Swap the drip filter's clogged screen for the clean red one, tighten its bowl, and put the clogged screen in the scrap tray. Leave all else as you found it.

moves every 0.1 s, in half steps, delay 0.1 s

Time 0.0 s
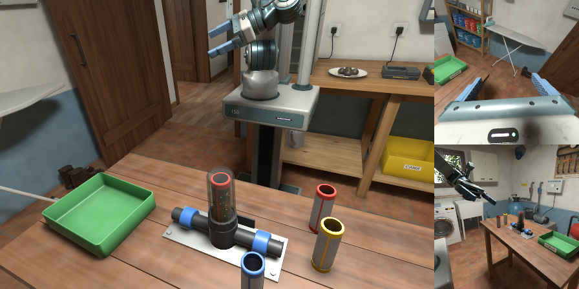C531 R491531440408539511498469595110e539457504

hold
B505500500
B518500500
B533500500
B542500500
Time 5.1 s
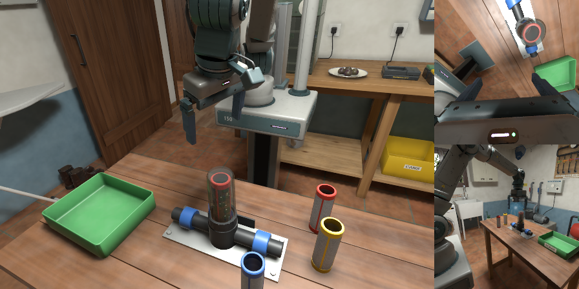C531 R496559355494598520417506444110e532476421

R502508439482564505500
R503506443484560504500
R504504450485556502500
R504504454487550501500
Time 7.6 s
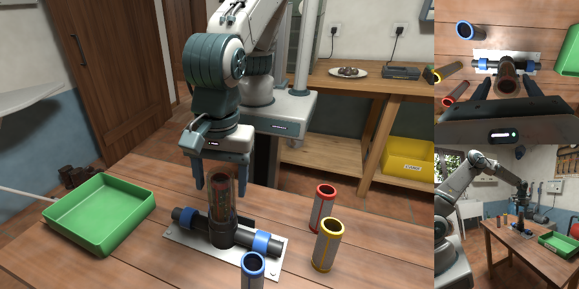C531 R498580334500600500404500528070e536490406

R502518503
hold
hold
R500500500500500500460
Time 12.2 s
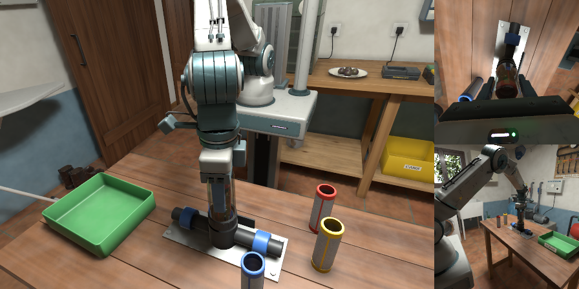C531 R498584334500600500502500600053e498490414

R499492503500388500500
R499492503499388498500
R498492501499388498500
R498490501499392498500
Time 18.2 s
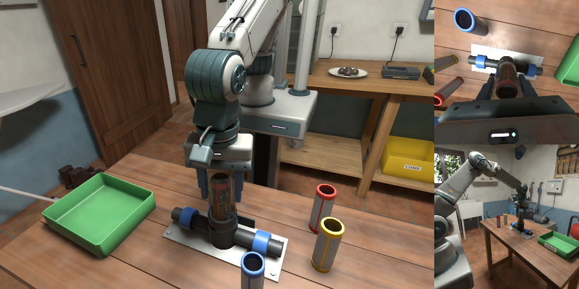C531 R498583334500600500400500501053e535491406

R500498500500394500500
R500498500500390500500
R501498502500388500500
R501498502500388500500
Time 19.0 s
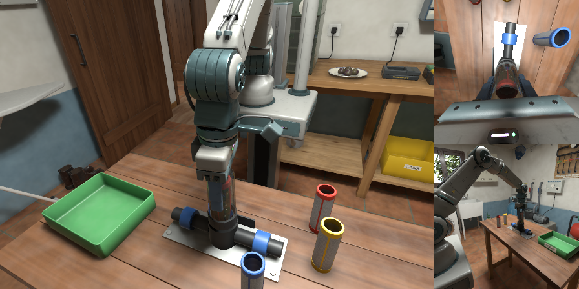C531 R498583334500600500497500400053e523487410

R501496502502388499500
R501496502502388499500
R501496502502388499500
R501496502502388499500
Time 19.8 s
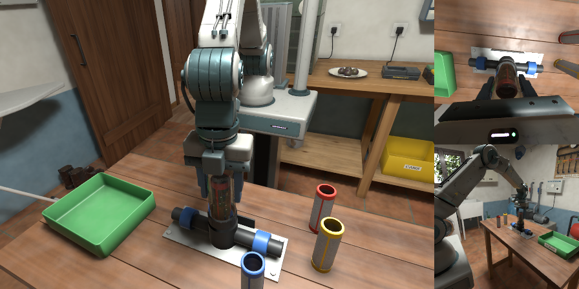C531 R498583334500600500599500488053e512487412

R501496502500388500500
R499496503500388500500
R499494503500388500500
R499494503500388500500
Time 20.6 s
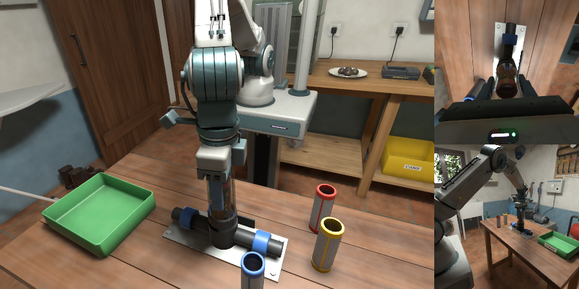C531 R498582334500600500511500599053e499490415

R501494502499388498500
R501494502499388498500
R501494502499388498500
R500494500499388498500
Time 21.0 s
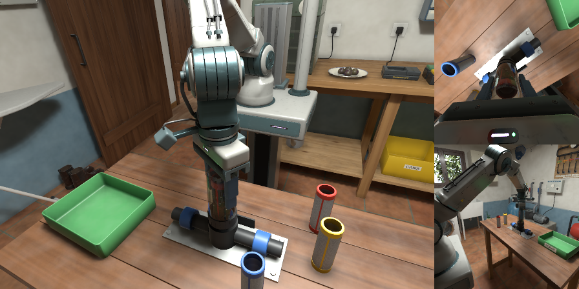C531 R498582334500600500431500572053e491493416

R500492500499398498500
R500492500499414498500
R500492500499440498500
R500494500499470498500
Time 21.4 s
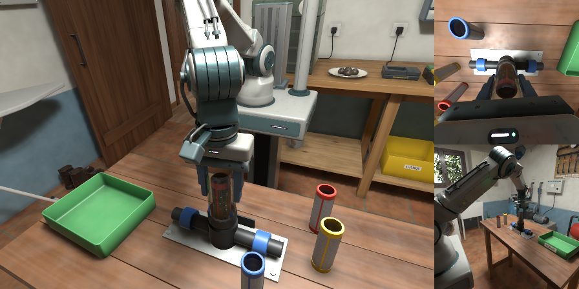C531 R498582334499600501403499523053e487495416

hold
hold
R500494500499502498511
hold
hold
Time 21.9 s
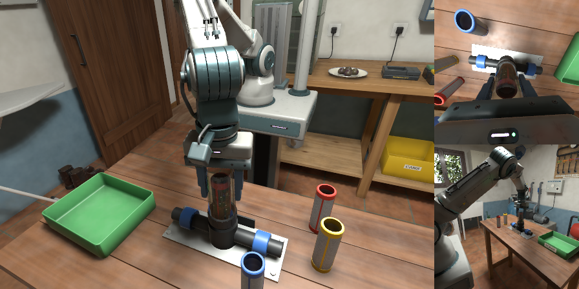C531 R498582334499600501401499516053e486496416

hold
hold
hold
hold
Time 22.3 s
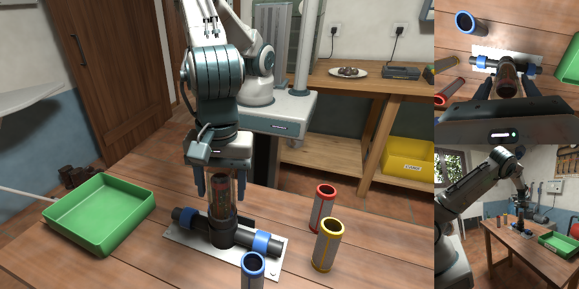C531 R498581334500600500401500516064e486496416

R501502502
R501502502500504500500
R501500502500528500500
R501500502500558500500
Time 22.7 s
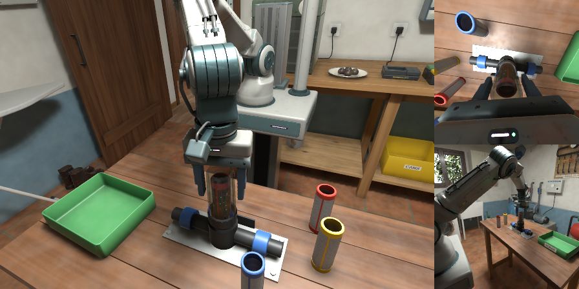C531 R498581334500600500402500519064e486495416

R500500500500586500500
R500500500500602500500
R500500500500610500500
R500500500502612499500
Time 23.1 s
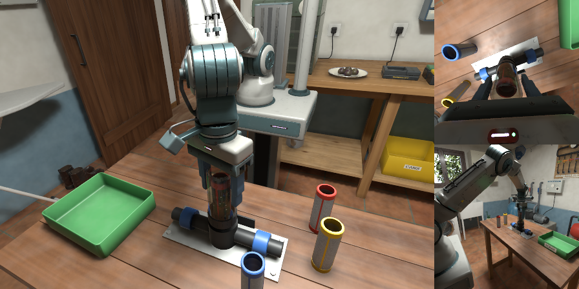C531 R498581334500600500438500579064e492492416

R500500500502612499500
R500500500501610502500
R498500501501610502500
R500500500500612500500
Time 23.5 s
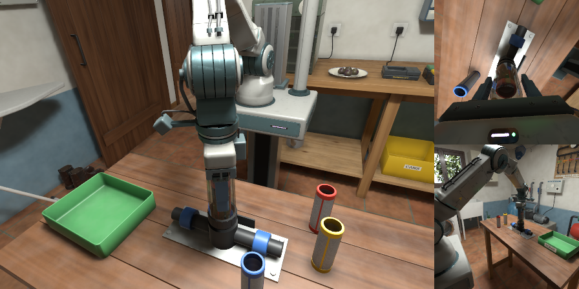C531 R498581334500600500512500599064e499489415

R498500501500612500500
R500500500500612500500
R502500499500612500500
R500500500502612499500
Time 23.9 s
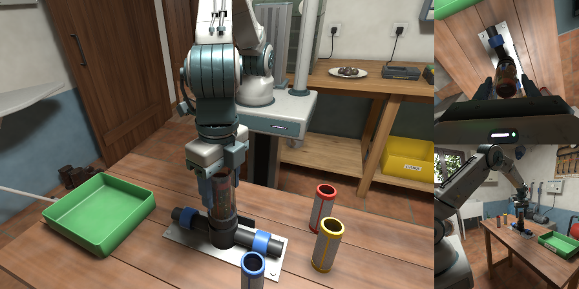C531 R498582334500600499579500561064e505487414

R498500501502610499500
R498500501501610502500
R501500502501612502500
R503500501500612500500
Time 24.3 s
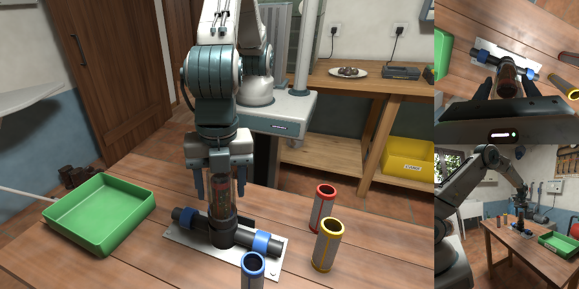C531 R498582334500600500600500498064e510487413

R500500500500612500500
R498500501500610500500e522500494
R500500500500610500500
R500500500500612500500
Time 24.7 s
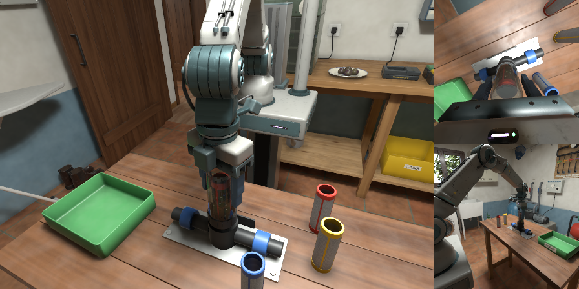C531 R498582334500600500569500428064e515486412

R500500500500612500500
R500500500500612500500
R500500500500612500500
R500500500500612500500
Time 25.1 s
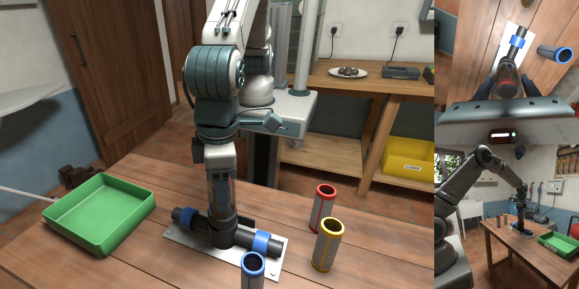C531 R498582334500600500497500400064e521487410

R500500500500610500500
R500500500500610500500
R500502500501612502500
R500502500501612502500
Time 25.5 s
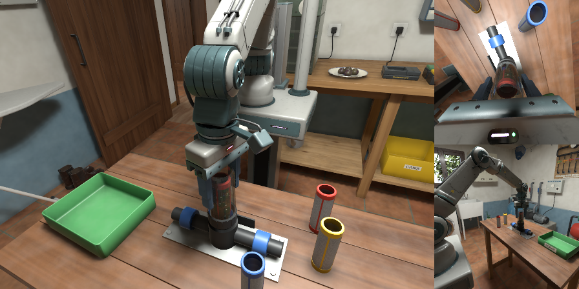C531 R498582334500600500427500431064e527488409

R500500500498612501500
R499500503498608501500
R499500503500594500500
R500500500500574500500
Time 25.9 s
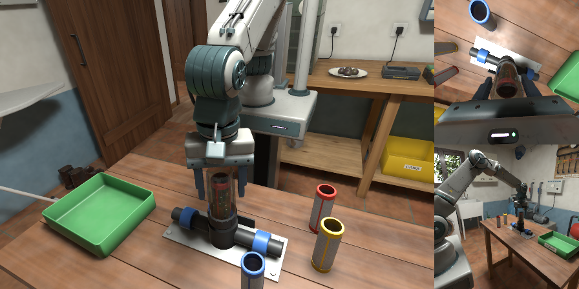C531 R498582335500600500400500501064e534490407

R499500498500544500500
hold
R500500500
R500500500500498500460
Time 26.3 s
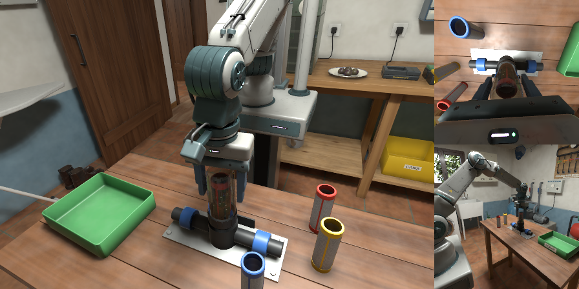C531 R498582334500600500404500528064e536491406

R500498500500498500460
R500500500500500500460
R500500500500500500490
R500500500500496500490
R500500500500470500490
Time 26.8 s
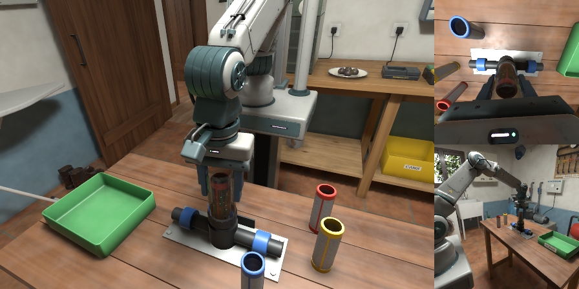C531 R498582334500600500404500527053e536491406

R500498500500442500500
R500498500500414500500
R500498500500398500500
R500498500500390500500
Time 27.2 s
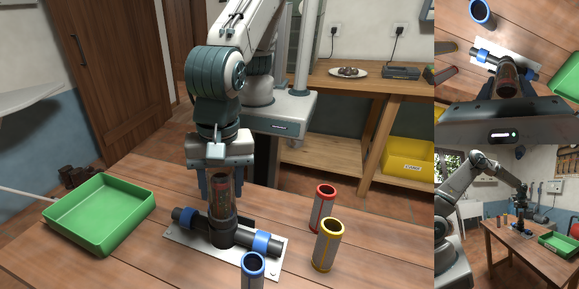C531 R498582334500600500404500473053e532489407

R500498500500388500500
R500498500500388500500
R500498500500390500500
R503498501500390500500
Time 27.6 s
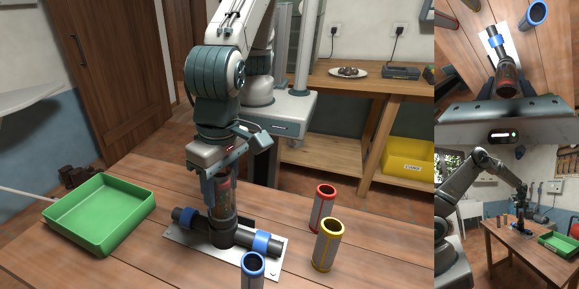C531 R498582334500600500442500418053e527488409

R503498501500388500500
R503498501502388499500
R501498502502388499500
R501496502502388499500
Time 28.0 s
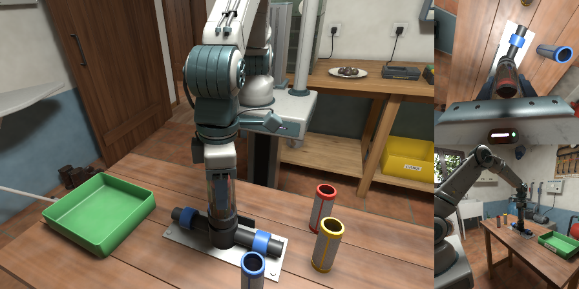C531 R498582334499600499526500404053e520486411

R501496502502388499500
R501496502502388499500
R501496502502388499500
R501496502502388499500
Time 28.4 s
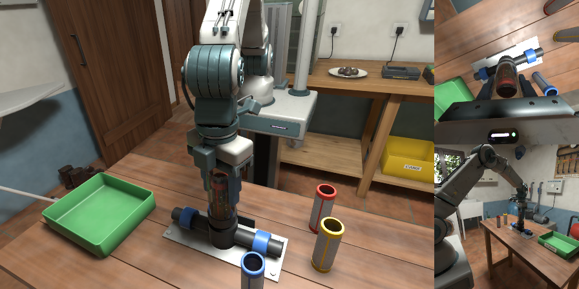C531 R498582334500600499587500451053e514486412

R502496503502388499500
R502496503500388500500
R501496502500390500500
R501496502500390500500
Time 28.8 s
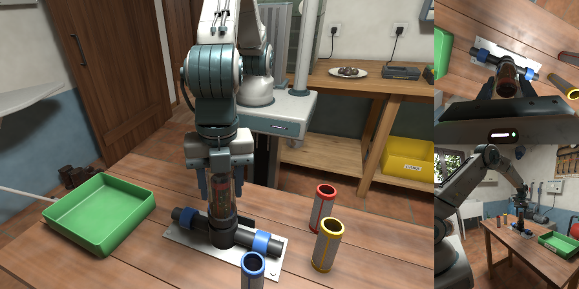C531 R498581334500600500598500518053e509487413

R501496502500388500500
R499496503500388500500
R499494503500388500500
R499494503500388500500
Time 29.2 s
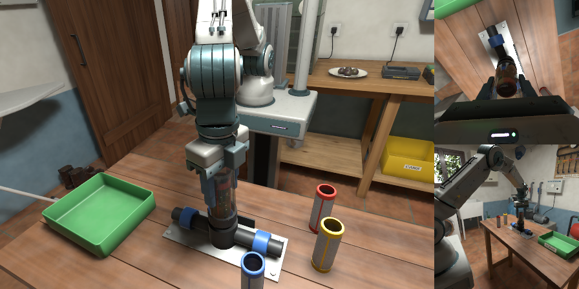C531 R498581334500600500557500582053e503488414

R499494503500388500500
R499494503500388500500
R498494501499388498500
R500494500499388498500
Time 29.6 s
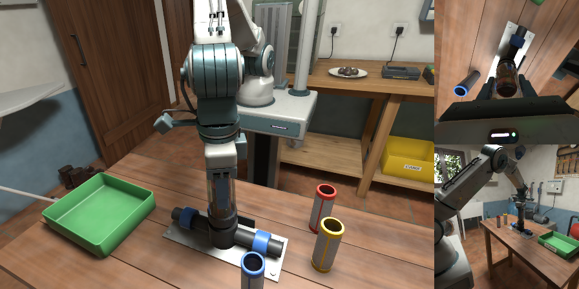C531 R498581334500600500482500598053e497490415

R500494500499390498500
R500494500497390499500
R500494500497392499500
R500494500499404498500e469516506
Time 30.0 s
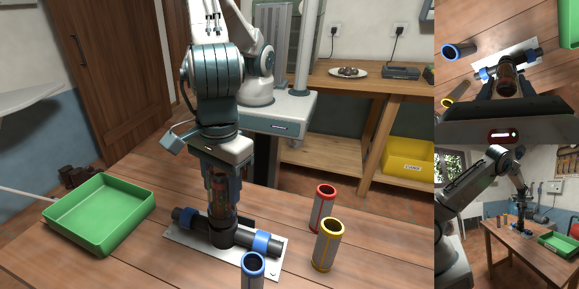C531 R498581334500600501418499557053e491493416

R500494500499424498500
R500498500499456498500
hold
R501500502500498500500
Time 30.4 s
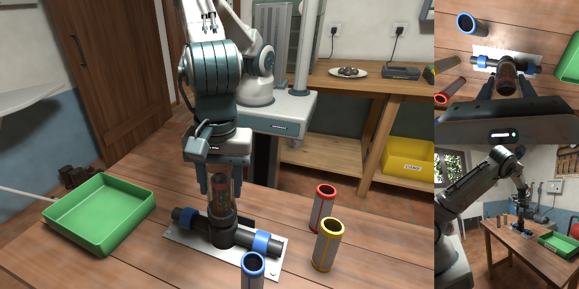C531 R498580334500600500401500516053e486495417

hold
R500498500500502500500
R500482500500508500500
R500464500500516500500
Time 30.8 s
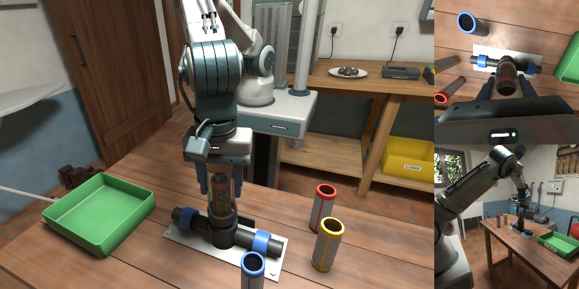C531 R498580334500600500401500517053e486495417

R500440500500526500500
R500424500500534500500
R500416500500538500500
R501416502500540500500
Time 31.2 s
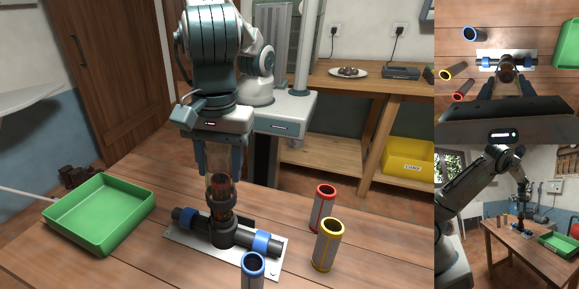C531 R498567334500600500407500536053e489491419

R501420502500540500500
R500426504501540502500
R500442516503538501500
R502462531502538499500
